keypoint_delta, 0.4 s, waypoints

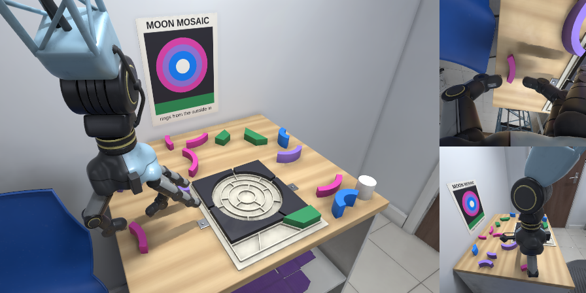R -166 409 363, 0 100 1, 82 0 57, 38, tips 0 -32 158, 30 124 157, 0 29 160, -30 117 164. Base. Camera 470, 0 55 84, 100 1 0

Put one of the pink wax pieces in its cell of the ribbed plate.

R500504500509500506492500494t500506500i500499500m500495500r500508493 B500500500
